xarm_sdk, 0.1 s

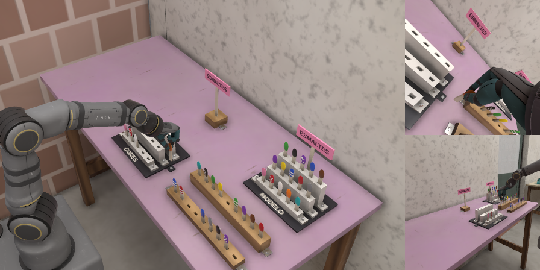R 497 48 125, 3 0 -100, 100 -2 3, 0, tips 13 32 104, 14 45 106, 6 37 55. Base. Camera -12 -828 1046, 44 61 -66, 81 -58 0
arm.set_servo_cartesian([496.9, 47.9, 124.8, 178.1, 0.2, 88.7])
arm.set_gripper_position(0)
arm.move_thumb(12.8, 31.9, 104.4)
arm.move_index(13.7, 45.0, 105.7)
arm.move_middle(5.5, 36.9, 55.1)
base.move(0.0, 0.0, 0.0)

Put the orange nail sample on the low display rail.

arm.set_servo_cartesian([482.3, 116.0, 127.6, 176.9, 0.0, 87.5])
arm.move_thumb(13.9, 40.5, 101.8)
arm.move_index(15.0, 36.3, 102.7)
arm.move_middle(5.5, 36.9, 55.0)
base.move(-0.1, -0.3, 0.0)
